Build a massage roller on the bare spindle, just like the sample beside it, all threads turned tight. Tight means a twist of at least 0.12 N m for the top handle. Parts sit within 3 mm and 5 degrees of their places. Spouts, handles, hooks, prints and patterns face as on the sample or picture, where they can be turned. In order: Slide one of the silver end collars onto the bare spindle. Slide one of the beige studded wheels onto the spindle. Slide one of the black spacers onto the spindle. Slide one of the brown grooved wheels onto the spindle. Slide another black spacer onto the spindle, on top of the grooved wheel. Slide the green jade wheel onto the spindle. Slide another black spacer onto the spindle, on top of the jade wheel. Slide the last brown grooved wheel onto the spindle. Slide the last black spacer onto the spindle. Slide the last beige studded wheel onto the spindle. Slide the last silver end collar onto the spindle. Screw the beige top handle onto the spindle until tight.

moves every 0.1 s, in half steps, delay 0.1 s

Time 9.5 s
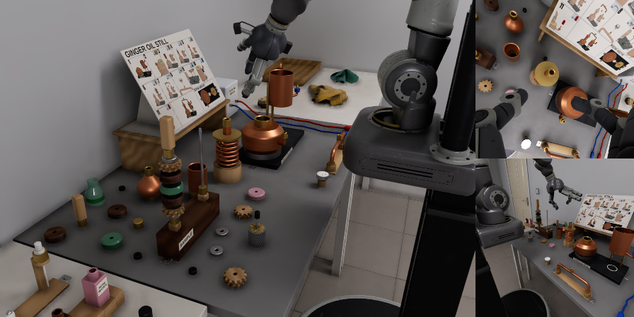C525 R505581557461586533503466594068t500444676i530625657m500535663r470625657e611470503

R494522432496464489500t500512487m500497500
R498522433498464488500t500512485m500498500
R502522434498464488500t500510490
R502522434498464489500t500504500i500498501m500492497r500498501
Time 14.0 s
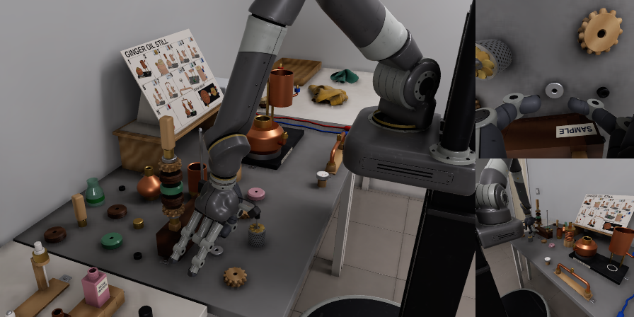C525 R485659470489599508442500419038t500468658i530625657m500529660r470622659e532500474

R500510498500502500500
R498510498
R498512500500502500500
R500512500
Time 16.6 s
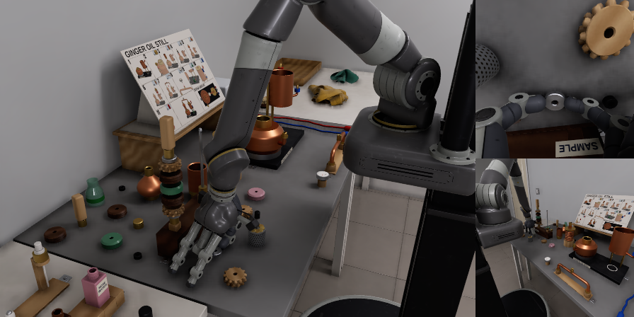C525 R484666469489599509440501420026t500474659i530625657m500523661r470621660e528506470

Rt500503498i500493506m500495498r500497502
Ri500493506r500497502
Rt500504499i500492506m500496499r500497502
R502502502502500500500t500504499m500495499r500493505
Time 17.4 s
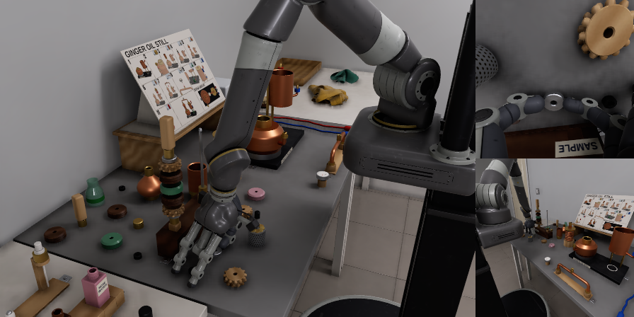C525 R484666469488599509440500420025t500473658i530619662m500522660r470608669e529506470

R504486503r500492505
R505468505i500492506r500492504
R509444506i500492505r500494503
R517424507500502500500i500492505r500496502
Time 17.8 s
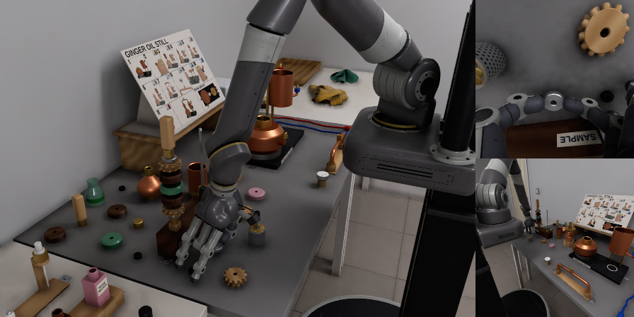C525 R485661470489599509440500420025t500473658i530611667m500522660r470599674e531503471

R530412515500508500500i500492505r500496502
R543408523500514498500i500492505
R550410530500520498500i500493504
R553414539502524498500
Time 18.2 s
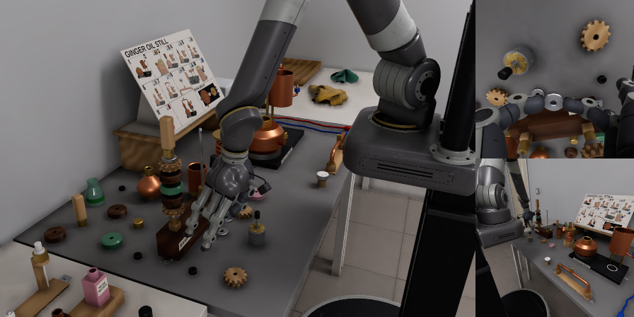C525 R493641474489599510434500425025t500473658i530602674m500522660r470595676e544488478

R550418544502528498500
R541416551500530498500
R521414558500532498500
R502414561502534498500
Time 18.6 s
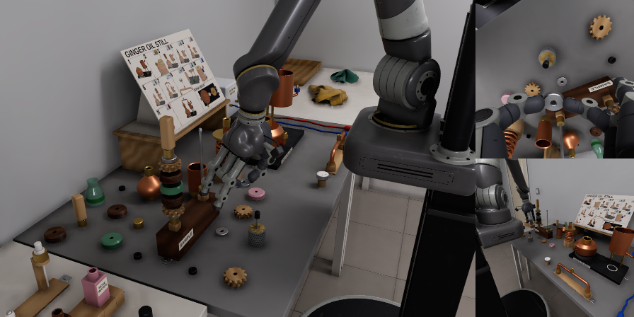C525 R502624482491599512421500439025t500473658i530599675m500522660r470595676e564476488

R482416562502536498500
R466418563500536498500
R453424566500534498500
R445432566502534498500
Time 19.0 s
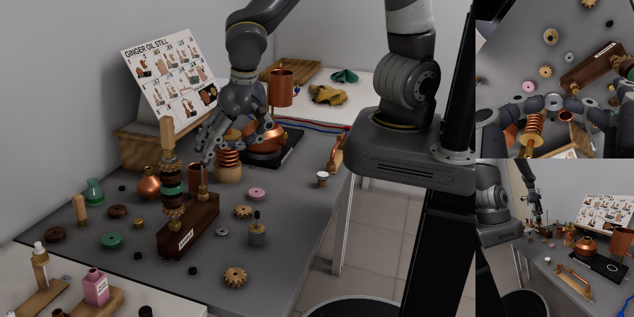C525 R498603498495599513407500464025t500473658i530599675m500522660r470595676e576471496

R437446563502536500500
R430462560502538500500
R429482552500534500500
R433500540500526500500
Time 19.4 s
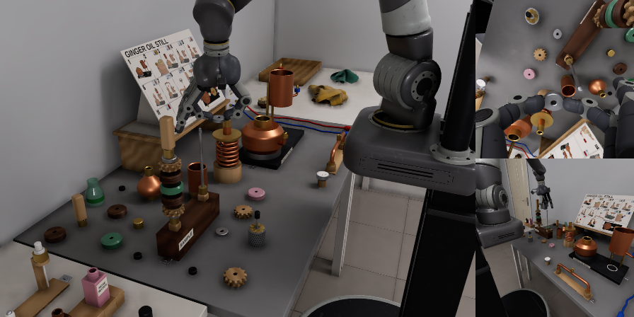C525 R483593511499599514400501492025t500473658i530599675m500522660r470595676e570473497

R450508524502518500500e448522486
R468508513502512500500e466516486
R485504504
R497502504
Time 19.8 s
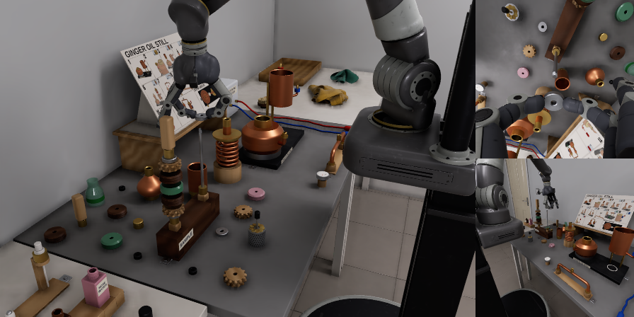C525 R474594516502599515400502504025t500473658i530599675m500522660r470595676e558477494

R502500502500500502500
hold
R501500496
R501500484
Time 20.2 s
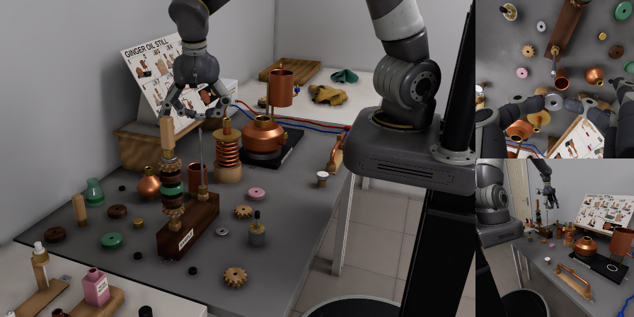C525 R473594516501599515400501505025t500473658i530599675m500522660r470595676e558477494

R501500470
R501504458500500502500
R499508457
R500512472
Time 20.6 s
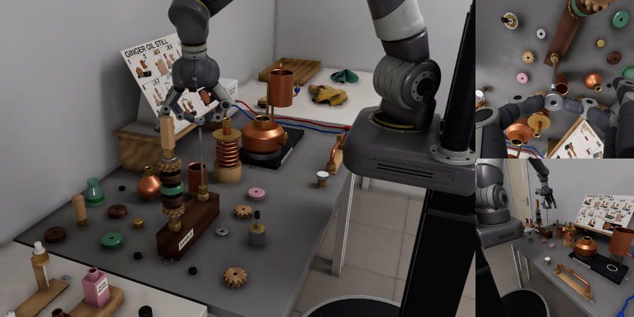C525 R474595510501599514400500505025t500473658i530599675m500522660r470595676e559477493

R500516488
R500516498
R500514500
R502510500494500501500
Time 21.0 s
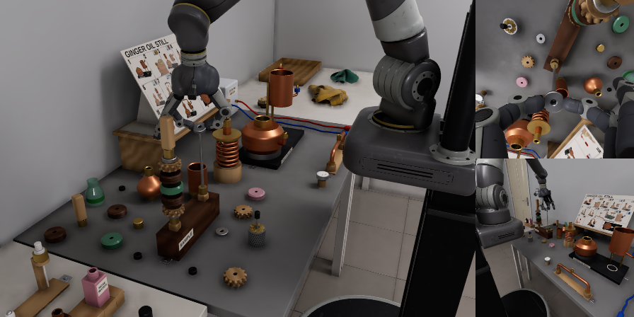C525 R473598506501599514400500505025t500473658i530599675m500522660r470595676e557478491

R500508502488500502500
R499512504482500501500
R502518502476500500500
R500518502469500501500
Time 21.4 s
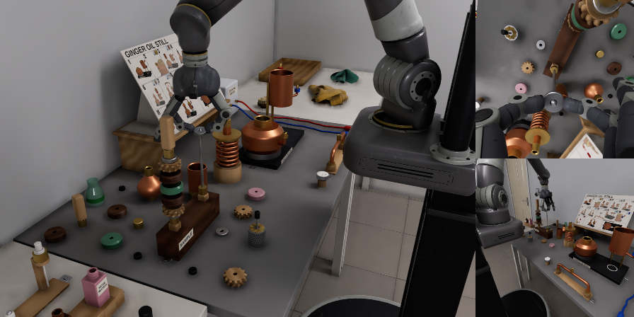C525 R474601506500600504400500505025t500473658i530599675m500522660r470595676e556478494

R499516504469500503500
R499518504469500503500
R502520502467500503500
R501518504467502503500
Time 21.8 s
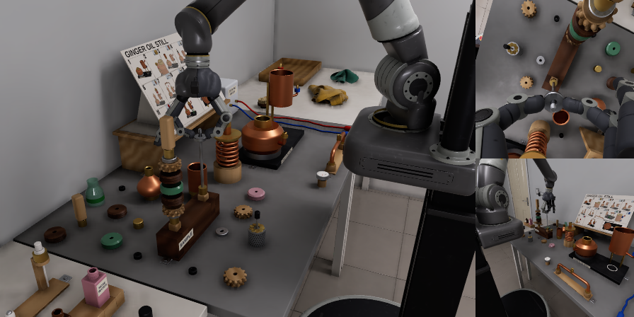C525 R474604507499599484400500505025t500473658i530599675m500522660r470595676e553479501

R499518504469502501500
R499520504469500501500
R499520504467500503500
R499518504467500503500
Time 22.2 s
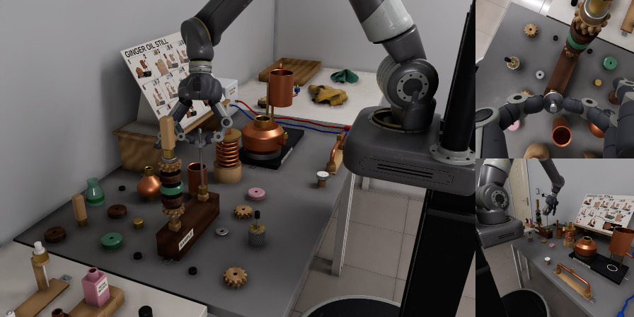C525 R474609507498591458400500505025t500473658i530599675m500522660r470595676e548483510

R501518504469500503500
R500520502469502501500
R500522502469502501500
R499522504469500503500
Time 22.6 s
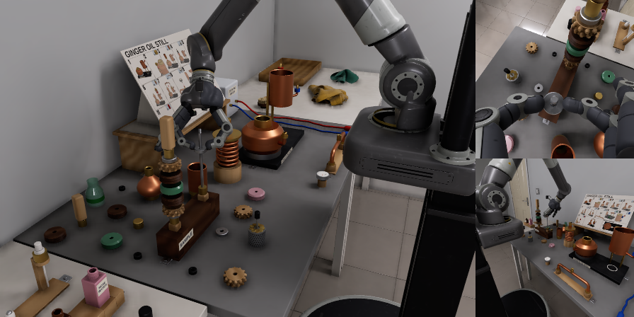C525 R474613507497578437400500505025t500473658i530599675m500522660r470595676e541489520

R500526502471500502500
R500550500482500501500e462546535
R500576500e458548522
R500584498e461548518
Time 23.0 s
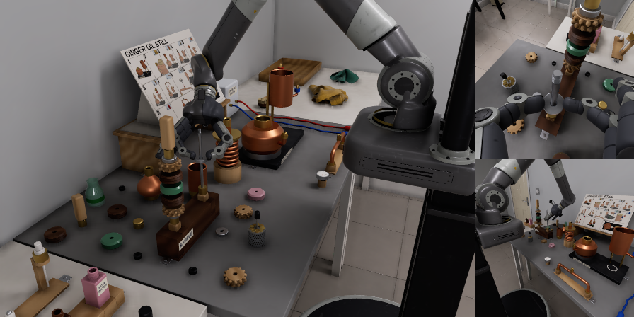C525 R474622507496566425400500505025t500473658i530599675m500521660r470595676e533498530

R502576500
R500556500
R500538500
R500524500
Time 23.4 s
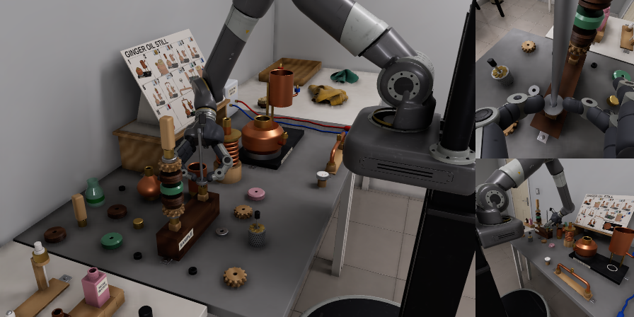C525 R474637507497566425400500505025t500473658i530599675m500521660r470595676e526509534

R500514500
hold
hold
hold
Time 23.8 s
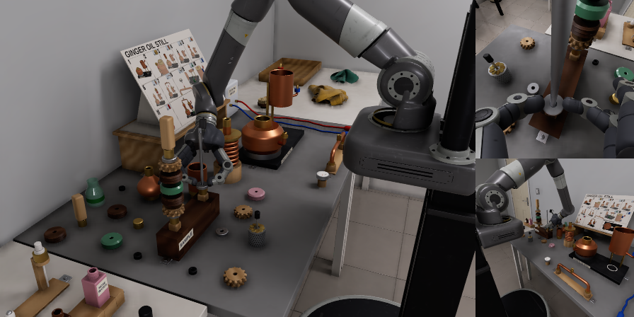C525 R474640507496566425400500505025t500473658i530599675m500521660r470595676e524511535

Rt500503500i500500499m500495500r500501499
Rt500491511i500507496m500511512r500509495
Rt500463522i500516490m500539521r500517491
Rt500441517i500520488m500556517r500526484
Rt500446506i500517488m500550505r500519487
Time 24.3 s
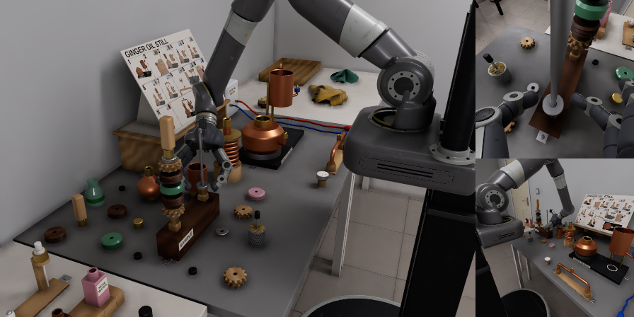C525 R474640507496566425400500505071t500452676i530609669m500547679r470608670e524511535

Rt500471498i500512490r500511491
Rt500488497m500516497r500505495
Rt500494498
Rr500505496
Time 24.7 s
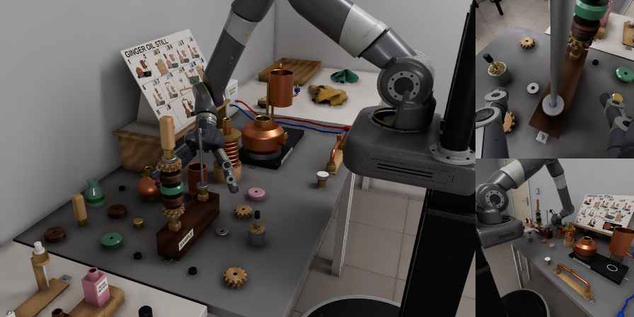C525 R474640507496566425400500505151t500412678i530623658m500586679r470621660e524511535

R506496501502504500500t500506499m500491500r500504496
R518488503502508500500t500511499m500488499
R535476510504512499500m500490499
R551466520506518499500t500508499m500490499r500501499
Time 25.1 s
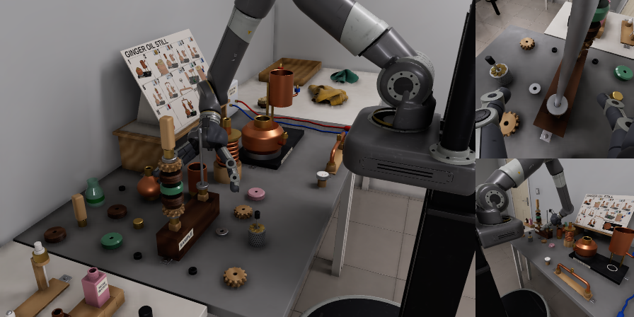C525 R476638508493567426400500509138t500417677i530624657m500579679r470624658e526508535

R567460525506522499500t500508500m500488500
R581462527508526499500t500507500m500488500
R591476514508528499500t500507499m500488500
R596500493507526497500t500507499m500488500e551456486
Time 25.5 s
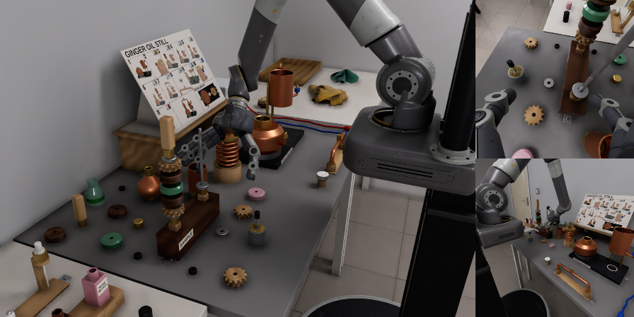C525 R492630513480572433404498528117t500426676i530624657m500566678r470624657e539494533

R577534488505524497500t500508500m500488500e518490501
R543568499502522498500t500508500m500488500e481528531
R513580508500518500500t500509500m500488500e458552548
R492574513500514500500t500510500m500490500e455558543
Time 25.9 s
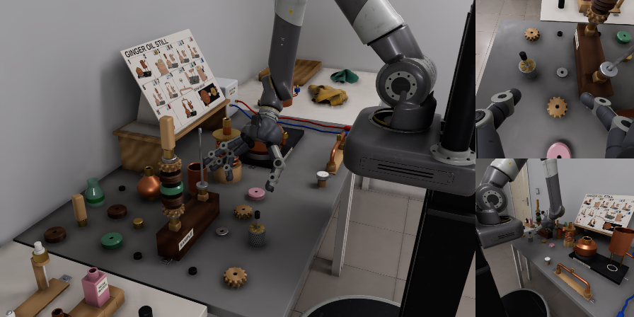C525 R506640513468574440411498545093t500434676i530624657m500551678r470624657e544491535

R485558508500510500500t500510500m500495500
R486538502502508500500t500510500m500496500
R492520501502506500500t500510500m500498500
R498508500t500510500
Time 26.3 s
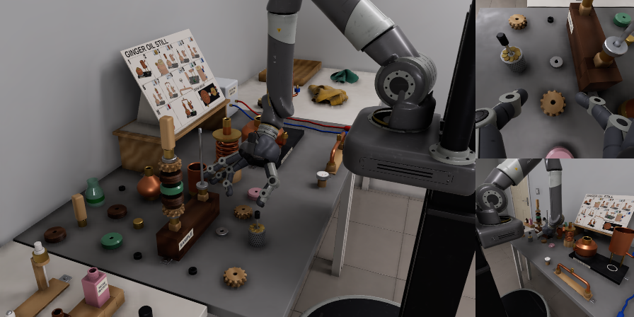C525 R503651514464573442414498552075t500445676i530624657m500543678r470624657e536502543

Rt500501500i500500501m500496500r500500501
Rt500503500i500498503m500491499r500496504
Rt500501500i500500501m500499500r500501500
R500506500t500506499i500499501m500497499r500499501
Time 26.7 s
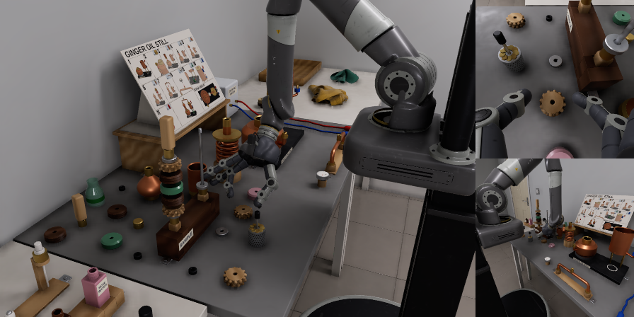C525 R503652514463574443415498552063t500451676i530624657m500537678r470623658e535503543

R500518500t500505500i500501499m500505501r500501498
R500528500500498500500m500504500
R500534500r500504496
R500530500r500505496
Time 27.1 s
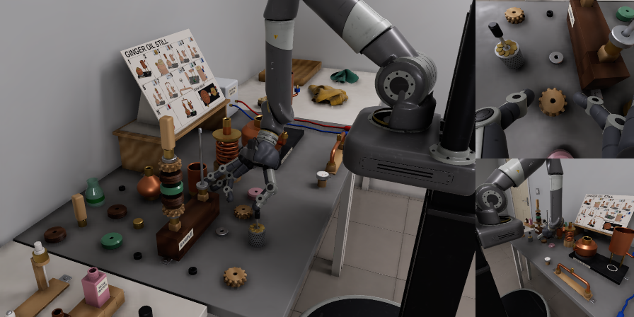C525 R503657514464573443414498551062t500456676i530624658m500541678r470620661e533506545

R500522500
R500516500t500508500m500492500r500503497
R500512500t500512500m500488500
R500508500t500512500m500488500
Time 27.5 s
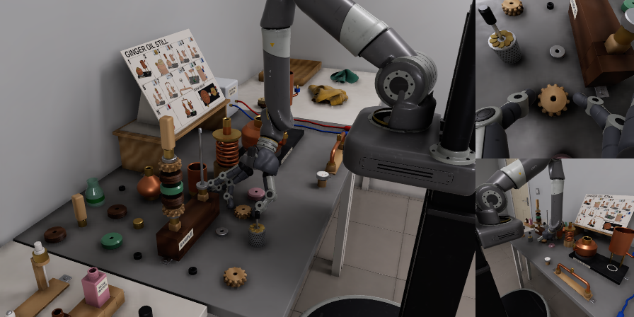C525 R503661514464573442414498551056t500459676i530623658m500538678r470624657e530512547

Rt500502500m500499500
Rt500504499i500499500m500493498r500497503
Rt500508498i500496504m500485496r500493506
Rt500511497i500493506m500482495r500493506
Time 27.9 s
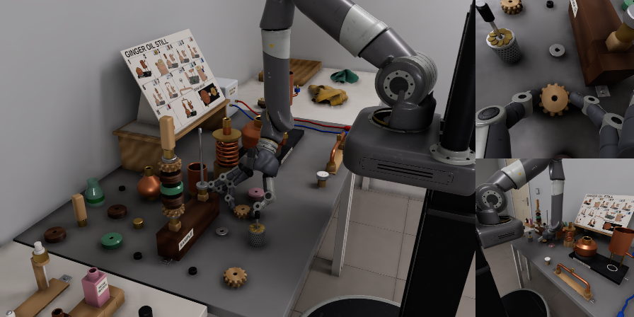C525 R503662514464574443414498551046t500464676i530621661m500534678r470623658e530513548

Ri500492506r500492506
Rt500512497i500492506m500481495r500492506
Rt500512497i500494504r500492506
Ri500494504r500492506
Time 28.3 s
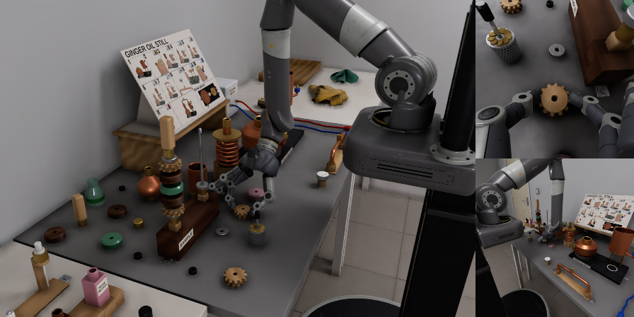C525 R503662514464574443414498551044t500465676i530612667m500533678r470617663e530513548

Ri500494503r500492506
R500500498498500500500i500494503
Ri500494503r500492505
Ri500493504r500492505
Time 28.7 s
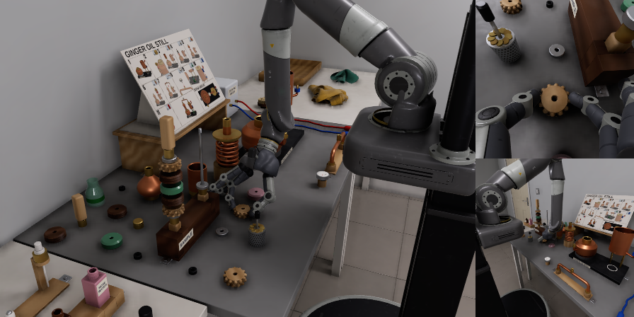C525 R503662514463574443414497551044t500465676i530605671m500533678r470615666e530512548

R502494500i500493503r500492505
R504480501
R508462501i500496501r500492505
R514442504i500498501r500492505
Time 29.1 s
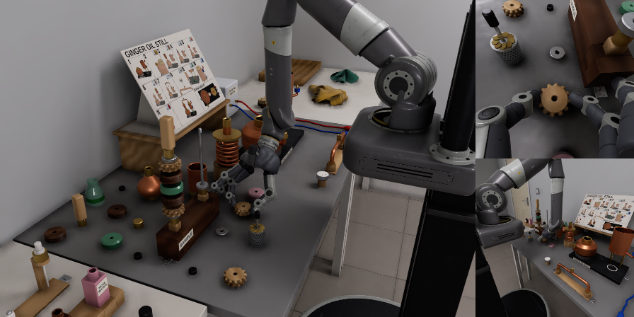C525 R503659514463573443414497551044t500465676i530596675m500533678r470607670e531510547

R515424506500502500500
R509410509
R494404509
R479404507498500500500
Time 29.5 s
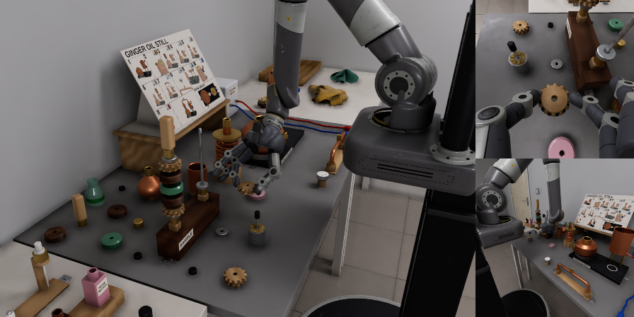C525 R505641516462574444415497553044t500465676i530595676m500532678r470600675e542495540

R467408507
R460410508
R456410509
R454410509
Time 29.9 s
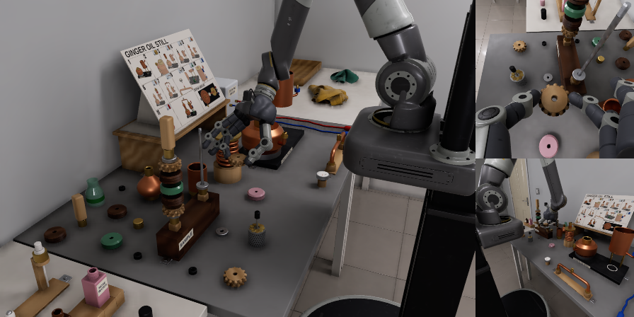C525 R499622517462574444415497553044t500465676i530595676m500532678r470600675e556482528

R454412509498498500500
R454414511
R456422509500498500500
R459434506
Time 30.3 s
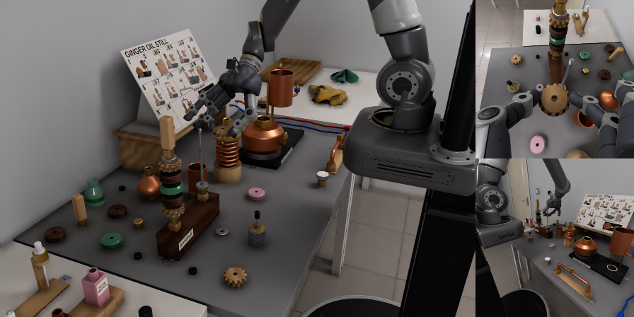C525 R489603519463573443415498552044t500465676i530595676m500532678r470600675e565476521

R465450501
R476468498
R486482498
R494492499
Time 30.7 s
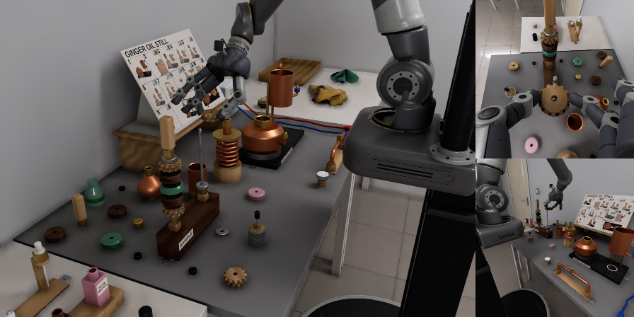C525 R481591520464574443415498552044t500465676i530595676m500532678r470600675e568475518

hold
hold
R494502487500504502500
R484502471500508500500
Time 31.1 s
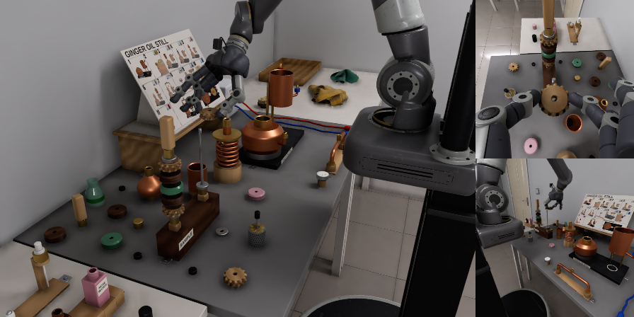C525 R480590519463573443415498552044t500465676i530595676m500532678r470600675e568474518

R480502460500510500500
R476504458500510500500
R483510469500510500500
R489514480
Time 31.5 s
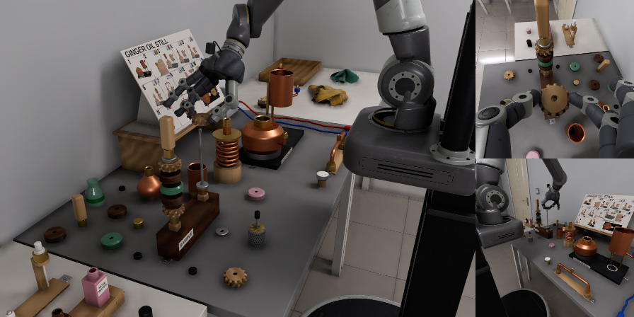C525 R476591512460573445418498558044t500465676i530595676m500532678r470600675e569474515

R495514491500502502500
R498514498
R500516500
R500520500
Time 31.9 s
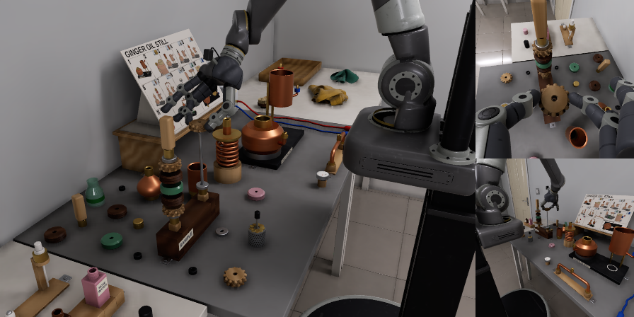C525 R475594509458573446420497560044t500465676i530595676m500532678r470600675e567474515

R500534500498502502500
R502552500495502503500
R500570502495500503500e443528525
R500582502495500503500e433536530
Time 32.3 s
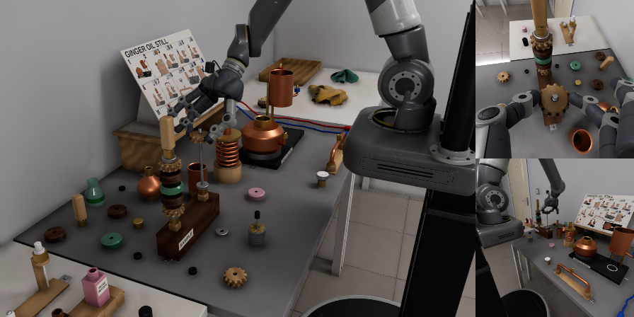C525 R475604509456571445420498560044t500465676i530595676m500532678r470600675e562477518

R500586500
R502584500
R500580500
R500572500
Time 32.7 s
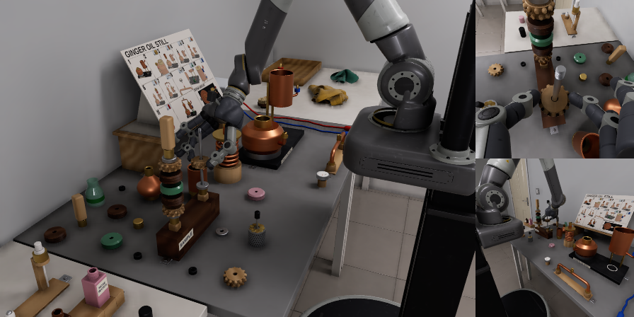C525 R475622509456570444420498560044t500465676i530595676m500532678r470600675e547486525

R500552500
R500532500
R500520500
R500514500
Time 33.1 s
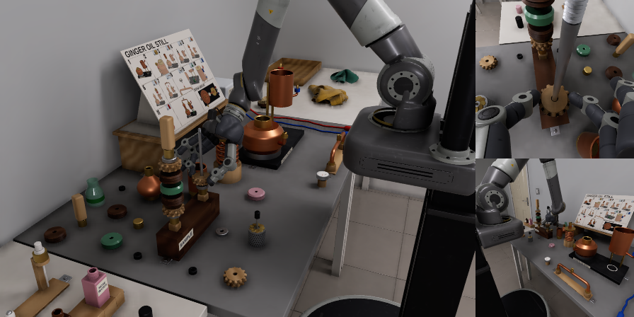C525 R475633509456570444420498560044t500465676i530595676m500532678r470600675e539493529

hold
hold
hold
Rm500482495r500500499
Rt500502502i500505498m500492500r500504497
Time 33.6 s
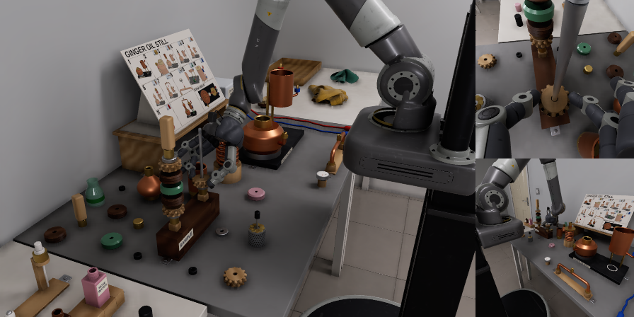C525 R475634509456570444420498560044t500465676i530595676m500532678r470600675e538494530

Rt500481507i500515492m500516506r500513492
Rt500456504i500520488m500543504r500518488
R498502500t500447498i500519487m500552499r500518488
Rt500460494i500515489r500514489
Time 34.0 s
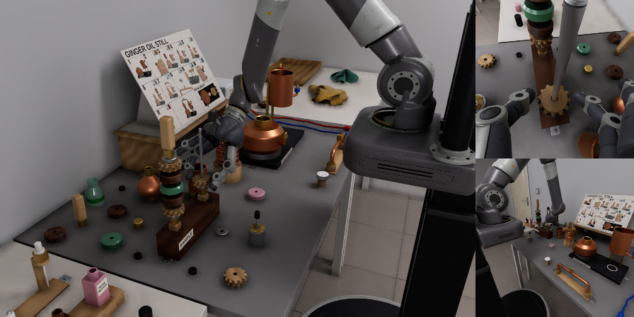C525 R475634509456570444420498560079t500448682i530608669m500550684r470611668e538494530

Ri500510492m500521495
Ri500506495
Rt500496498
R500498500t500502499m500497500
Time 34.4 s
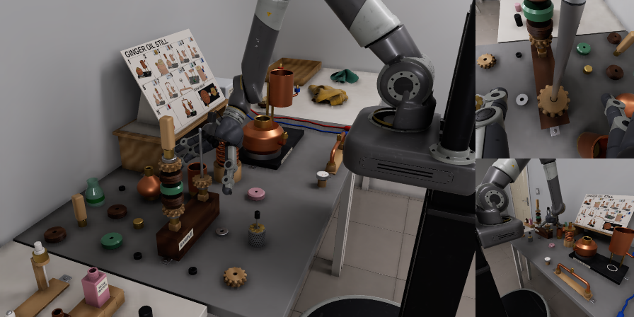C525 R475634509456570444420498560152t500409677i530623658m500589679r470624657e538494530

R497494506500494500500t500510499m500488500
R492488513500488500500t500510499
R486480524502480500500t500510499m500491499
R479472531504474499500t500508499m500490499
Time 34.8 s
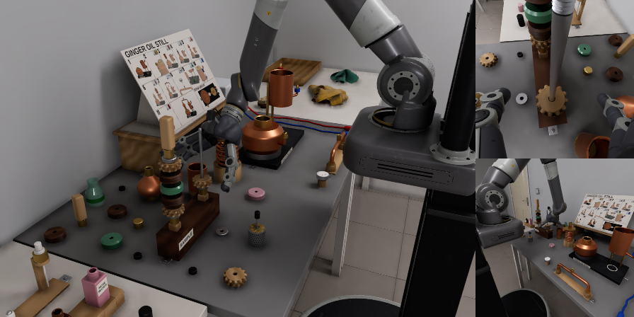C525 R474633510458570442418498557139t500417676i530624657m500579679r470625657e538494530

R470468538504468499500t500507500m500490500
R459468540506464499500t500507500m500489500
R451472539506464499500t500507500m500488500
R449478528506464499500t500507500m500489500
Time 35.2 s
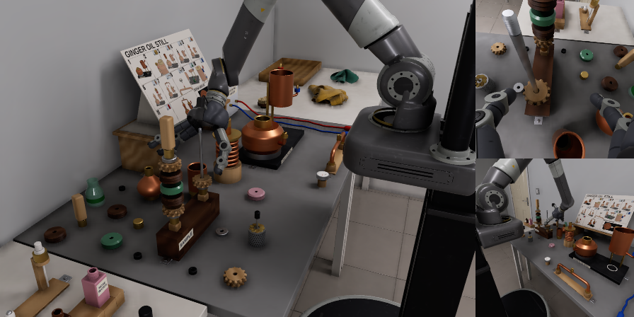C525 R467626518473572437407496535118t500426676i530624657m500567678r470625657e536496532

R441484513506464499500t500507500m500489500
R434492494506464501500t500508500m500488500
R430506469508464501500t500509500m500488498
R428518446508466503500t500509500m500488492
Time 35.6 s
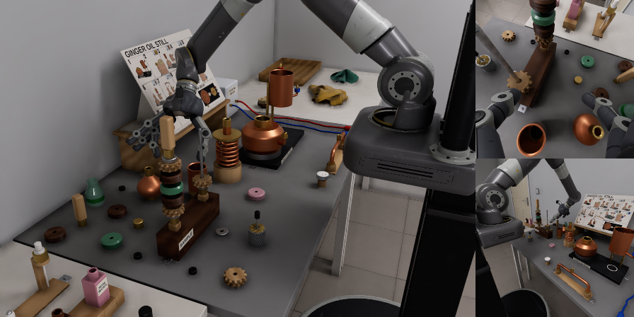C525 R455623521492576435400496507096t500434676i530624657m500553678r470625657e527506532

R435530427508466503500t500509500m500488486e443562461
R446538419508466503500t500509500m500488485e447564453
R457546412505468505500t500509500m500490490e453562454
R465552412505468505500t500510495m500490496
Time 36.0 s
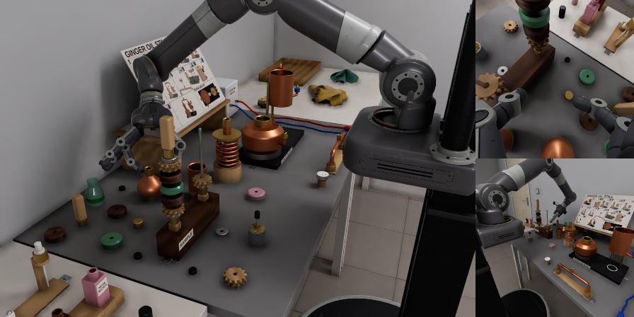C525 R441629506509579440402495479068t500444676i530624657m500536665r470625657e515520524

R476556411505468505500t500511490
R484560410505468507500t500512485m500494499
R492560412505468507500t500513486
R495558414505468505500t500510491m500498500
